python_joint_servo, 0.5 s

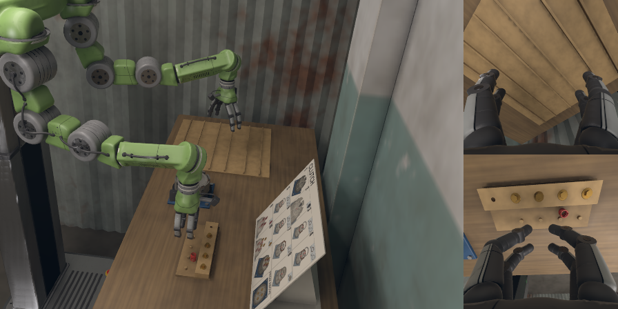R joints 13 2 70 29 136 127 -146, 552 -302 71, -1 1 -100, -3 -100 -1, 26, tips 19 -21 147, 18 21 147, -18 20 147, -18 -21 147. L joints 16 19 59 27 49 -133 -12, 593 341 122, 0 0 -100, -71 71 0, 126, tips 18 76 146, 18 -76 146, -18 -71 147, -18 72 147. Torso joints 760. Base. Camera 716 -1354 975, -4 86 -51, 99 9 8
right.servo_j([0.224, 0.036, 1.216, 0.508, 2.370, 2.209, -2.541])
right.gripper.move(0.026)
right.move_thumb(0.019, -0.021, 0.147)
right.move_index(0.018, 0.021, 0.147)
right.move_middle(-0.018, 0.020, 0.147)
right.move_ring(-0.018, -0.021, 0.147)
left.servo_j([0.275, 0.329, 1.031, 0.478, 0.860, -2.323, -0.201])
left.gripper.move(0.126)
left.move_thumb(0.018, 0.076, 0.146)
left.move_index(0.018, -0.076, 0.146)
left.move_middle(-0.018, -0.071, 0.147)
left.move_ring(-0.018, 0.072, 0.147)
torso.move(0.760)
base.move(0.000, 0.000, 0.000)

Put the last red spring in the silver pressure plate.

right.servo_j([0.304, 0.165, 1.062, 0.481, 2.421, 2.111, -2.467])
right.gripper.move(0.025)
right.move_thumb(0.019, -0.020, 0.147)
right.move_ring(-0.018, -0.020, 0.146)
left.servo_j([0.276, 0.328, 1.032, 0.478, 0.860, -2.324, -0.200])
